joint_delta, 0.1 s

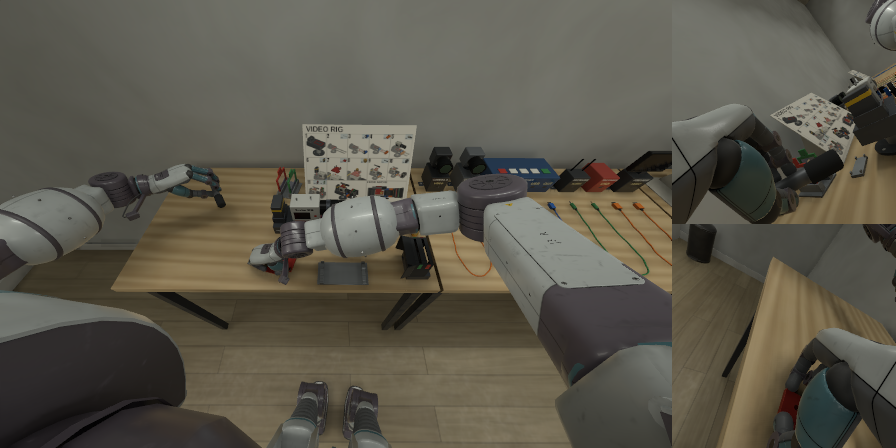R joints 74 10 -110 103 44 -39 29, 387 273 -2, 1 0 -100, 13 99 0, 15, tips 25 33 133, 26 84 134, 9 54 83. L joints 10 71 -19 82 159 -52 -103, 590 515 156, 40 -50 -77, -47 61 -64, 14, tips 22 -39 153, 34 -74 155, 9 -74 154. Torso joints 568. Base. Head 8 54. Camera 100 10 718, 58 8 -81, 14 -99 0

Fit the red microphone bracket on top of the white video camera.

R500500500500500500500485t501513496i502487496m500501497 L500500500500500500500486t501481494i499508498m499510496 B500500500
